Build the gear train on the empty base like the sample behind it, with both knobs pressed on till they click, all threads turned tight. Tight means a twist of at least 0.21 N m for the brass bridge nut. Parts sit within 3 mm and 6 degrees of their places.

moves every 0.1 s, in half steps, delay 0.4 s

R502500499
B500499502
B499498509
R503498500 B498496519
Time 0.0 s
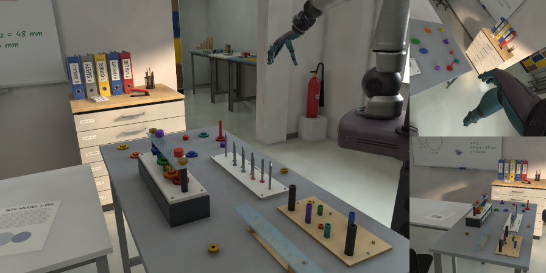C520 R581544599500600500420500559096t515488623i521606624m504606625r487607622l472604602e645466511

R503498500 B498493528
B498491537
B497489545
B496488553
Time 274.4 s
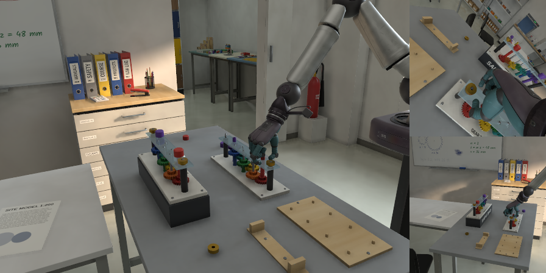C520 R540609486501600500418501443019t517523606i517571608m506544574r490540566l479539560e613490527

R500500500
hold
R502500499
R502500499
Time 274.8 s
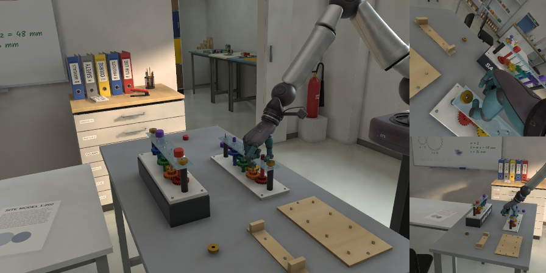C520 R540609484501600500418501443019t517523606i517570608m506544574r490540566l479539560e612490526

hold
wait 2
R522498486
R542498470
R545498451
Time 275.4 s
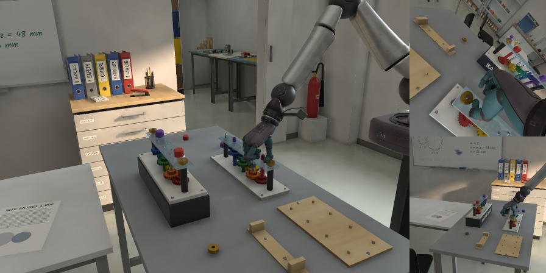C520 R539609484500600500418501443019t517523606i517570608m506544574r490540566l479539560e612490526

R545500441
R565500466t510499501
R589502501t517499501
R562502524t522501500
R500500547t507501499
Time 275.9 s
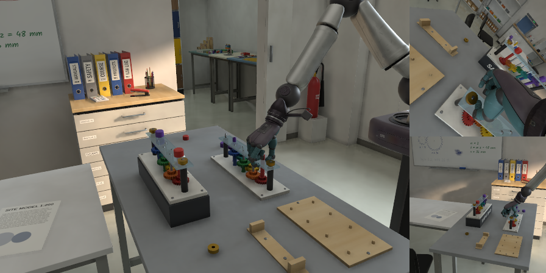C520 R543609481499600501417500444018t505524606i517570608m506544574r490540566l479539560e613488525

R469500557t499501500
R464500559t496500500
R443500535
R433500486i500492498
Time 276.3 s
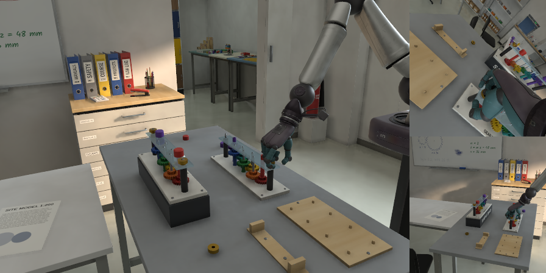C520 R554609481500600500418500443019t520523607i517570608m506544574r490540566l479539560e619488530

R459498451i500497499
R505498446i500499500
R533498446i500501500
R541498443
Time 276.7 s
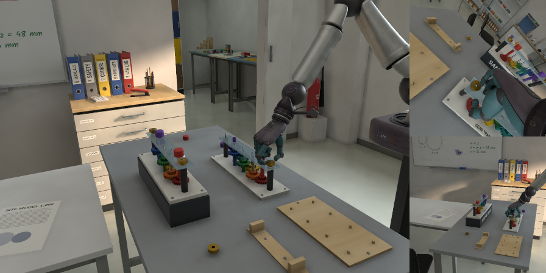C520 R546609488500600500418500443019t517523606i517571608m506544574r490540566l479539560e615490530

R563500466t509501500
R582500499t513503498
R547500534t511505497
R498500554t502501499
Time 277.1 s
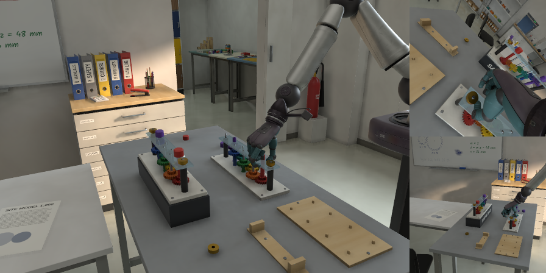C520 R544609481500600501417500444020t507522607i517570608m506544574r490540566l479539560e613488525

R472500557t499500500
R464500559t497499501
R445500533
R433500486i500491498
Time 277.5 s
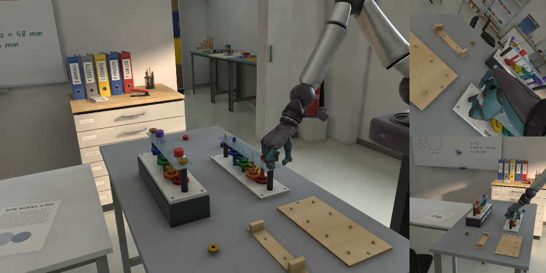C520 R554609481500600500418500443018t520524606i517571607m506544574r490540566l479539560e618488530

R459498451i500497500
R505500446i500499500
R533498446
R541498440i500501500
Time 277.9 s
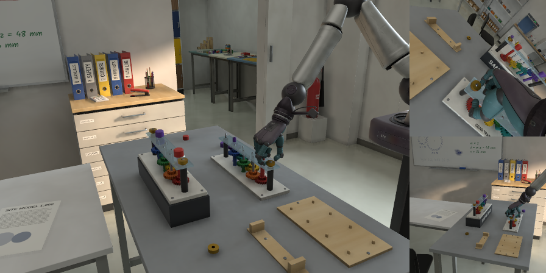C520 R546609488501600500418500443019t517523606i517572608m506544574r490540566l479539560e615490530

R563498466t509502499
R579500501t513504498
R547500531t512505497
R498500551t502501499
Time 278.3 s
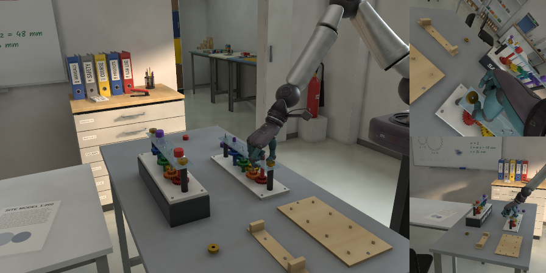C520 R544609481500600500417500444021t508521608i517570607m506544574r490540566l479539560e613489525

R472500557t499500500
R466500560
R437498537t498499501e478508490
R411498506e454506455
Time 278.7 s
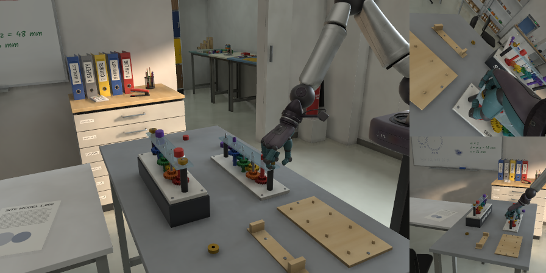C520 R554609481500600500418500443018t519524606i517571608m506544574r490540566l479539560e618488531

R452500467i498494499
R506498448
R533496443
R539498441
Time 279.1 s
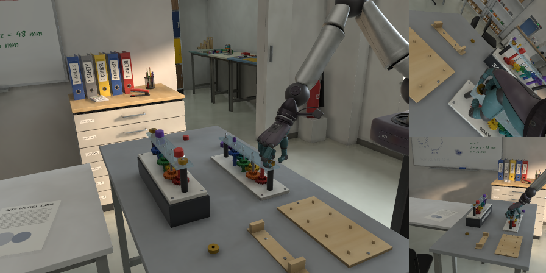C520 R546609487500600501418501443020t517523606i517573608m506544574r490540566l479539560e615490530

R560500468t508503499
R581500500t513505498
R544498521t516507497
R481498534t504502499
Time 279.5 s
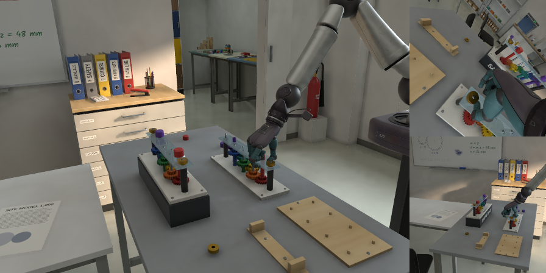C520 R544609481500600501417500444022t507520607i517570608m506544574r490540566l479539560e613489525

R457500520t499500501
R472500508t497498501
hold
Rt500504500i501495500
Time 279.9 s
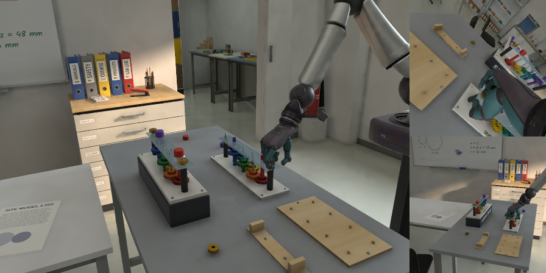C520 R553609480500600500418500443017t519525605i517570608m506544574r490540566l479539560e617488529

Rt501510500
Ri501495500
Rt499497500i500495500
Rt500502497i501494497r500500499
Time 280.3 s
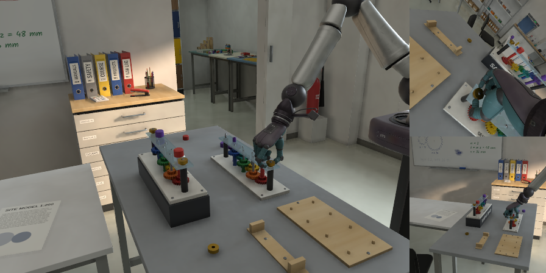C520 R548609482501600500418500443019t517523606i517570608m506544574r490540566l479539560e616489528

Rt501515492i503482490m500500497r500500498l500501498
Rt503527486i505476483r500500497l501500497
Rt503523489i505480487m500500497r500500497l501501497
Rt503520490i504482489m500500497r500500497l501501497
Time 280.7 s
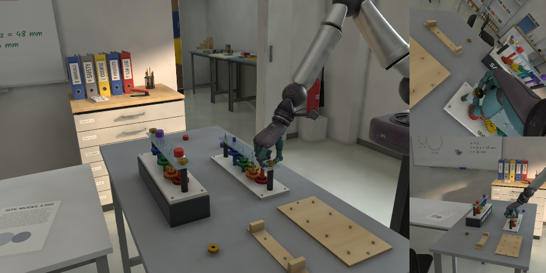C520 R548609482500600500418500443013t517527607i517566609m506544574r490540566l479539560e616489528

Rt504523489i505479488m500500497r500500497
Rt504526486i505477485m500500497r500500497l500500498
Rt505528483i506475482m500500497r500500497l500500498
Rt505527483m500500497l500500498
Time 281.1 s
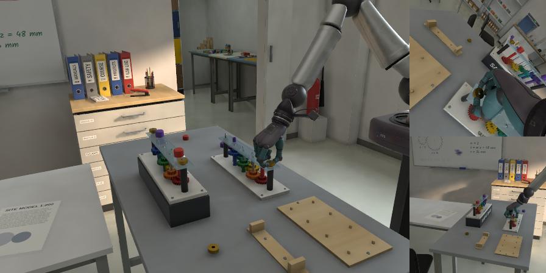C520 R548610482501600500418501443010t516529605i518563606m506544571r490540563l479539557e615489528

Rt505526485i506475483m500500497r500501497l500501498
Ri505476483m500500497l500501498
hold
R500498500500504500500t504524486i505477485m500501498r499501499l500501499
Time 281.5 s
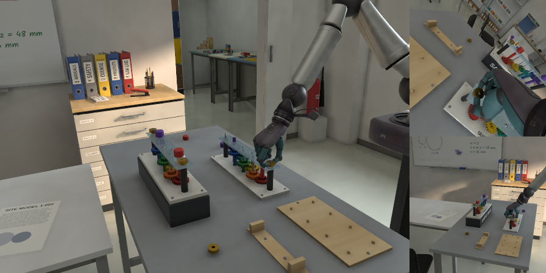C520 R548610482500600500418501443009t516530606i518564607m506544567r490540559l479540554e616489529

R502498499500516500500
R502498499500530500500t504523487r500501499
R500498500500538500500i504478486r500502499
R501498502501542502500
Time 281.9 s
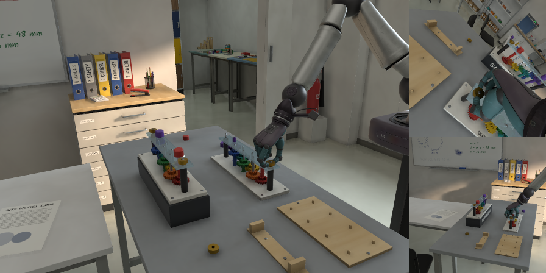C520 R548610482500600500418500443009t517530606i519564607m506544564r490541557l478541552e616489529

R501498502501544502500
R501498502501544502500e496482449
R501498502500544500500
R501498502500542500500
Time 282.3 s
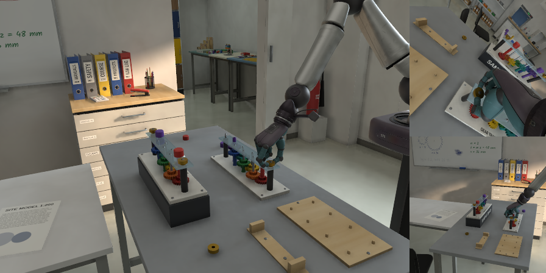C520 R548610482501600500409501458009t514530606i519564607m506545563r490542556l478542551e615486523

R501498502500542500500
R501498502500544500500
R501498502502544499500
R501498502502544499500e493494454
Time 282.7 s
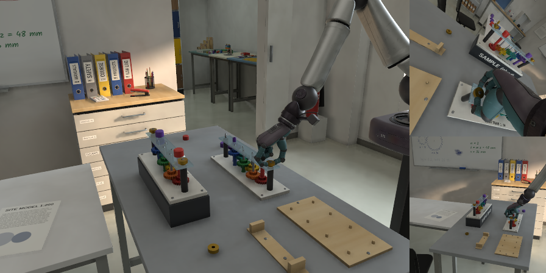C520 R548610482500600500401500483009t515530606i519564607m506545563r490543556l478542551e615483514

R501498502500496500500t512522487
hold
Rt505525486i504477486
Rt498519488i504478486
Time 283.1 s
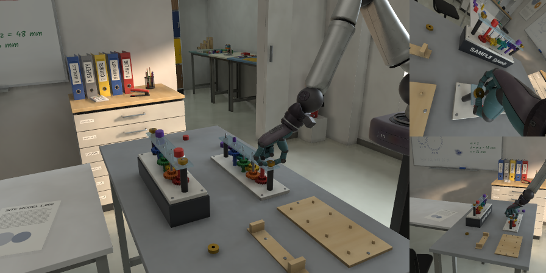C520 R548610482501600499400501508009t510530606i519564607m506545563r490543556l478542551e614481504

Rt496514492i504479487
Rt496507497i505480485
R515496524t497496505i503487489m500500502r500499502l501499501
R518496534500498503500t495483510i500502497m500499507r500497503l501498503
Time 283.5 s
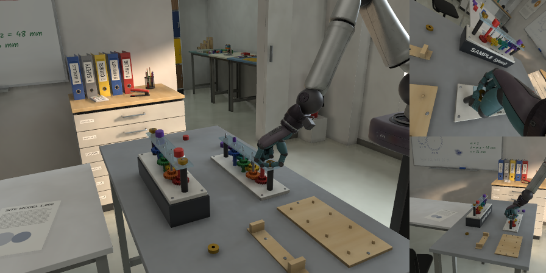C520 R547610480501600500400501502000t526546599i519556606m506545563r490543556l478542551e613482506

R520496536500486503500t494470512i498515500m500500508r500498508l501497506
R517498533500472503500t494470511i498515499m500500506r500499505l500498506
R508500522498462501500t494473509i498510498m500500506l500499505
R503506510499456498500t493477506i499506499m500499504r500500502
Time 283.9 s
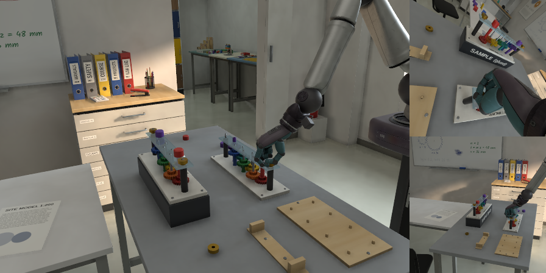C520 R547609480501600500400501502000t523554594i519556608m506545564r490542557l478541552e614481507

R497504500499454498500t498492502i500502500r500500502
R499500498500454500500t500501500i500499500r500500502
R502498499498456501500t501506499i500497500r500500502
R501498502498458501500
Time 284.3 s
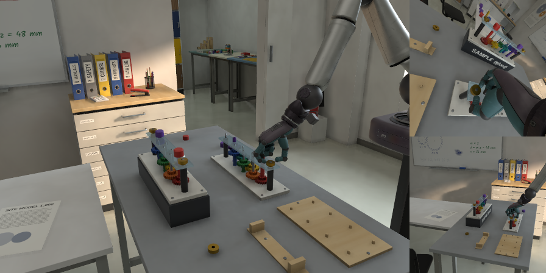C520 R549609485500600500401500485021t517522606i517573607m506544573r490540563l478539558e616483517

R501498502498470501500
Ri500499500
hold
hold
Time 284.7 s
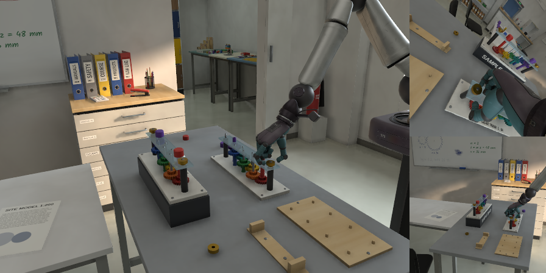C520 R549609485500600500409500458023t516520607i517573607m506543574r490540565l479539559e617486527

Ri500498500
hold
hold
R506498500
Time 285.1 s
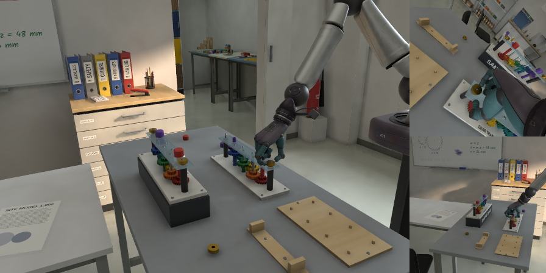C520 R548609485500600499414500450021t516522606i517572608m506543574r490540566l479539559e617488529

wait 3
R502500493501498502500t501501500i501497499
R498502486t501507498i501492497m500500498r500500499l500501499
R498502486t502517494i503483492m500500497r500500497l501501498
R498500491t503526488i505476486m500500497l501500497
Rt503526488i505475485m500500497r500500497l501500497
Rt504527487i506474484m500500497r500500497
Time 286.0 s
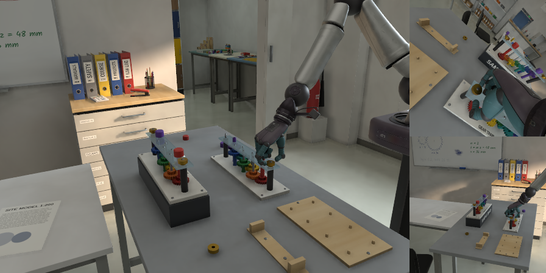C520 R549609484500600500414500449020t516522606i517572608m506543574r490540566l479539559e617488529

Rt504527486m500500497r500500497l500500498
Ri506473482m500500497r500500497l500500498
Rt504526484i506472481m500500497r500500497l500501498
Rm500500497l500501498
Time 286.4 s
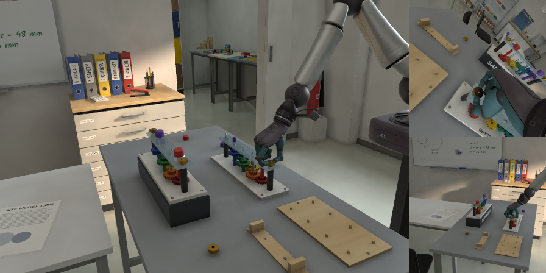C520 R548609483500600500414500449011t517530605i518567606m506544570r490540562l479539556e616488528

R502502499500500500500
Rm500500497r500501498l500501498
hold
R500502497500502500500
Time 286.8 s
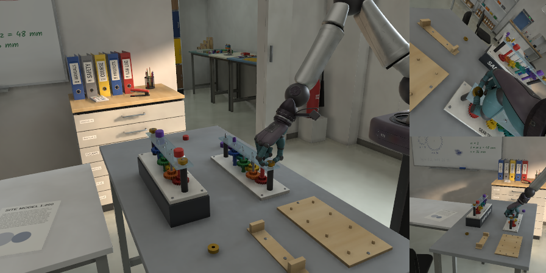C520 R548609483500600500414500449010t517531605i518568607m506544567r490540559l479540553e616488528

R502502499500514500500m500501499r499501499l500501499
R502502499500528500500
R502502499500538500500
R502502499500542500500m500501500r500502499
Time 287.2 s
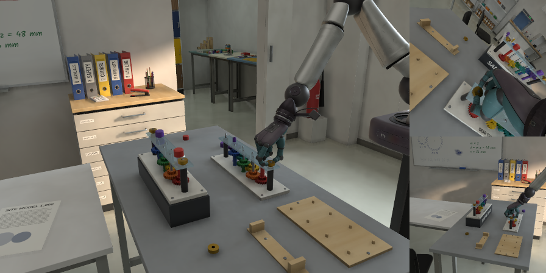C520 R548609483500600500414500449010t518531605i518568607m506544563r490541557l478541551e616487528

R503502500501542502500
R501502502501542502500
R500500500500498500500
hold
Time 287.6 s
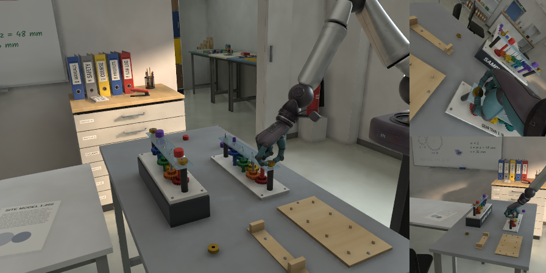C520 R548609483500600500406500466010t514531606i519568607m506545563r490542556l478542551e616484520

R501500502
hold
hold
R503498500t507525487i504474484
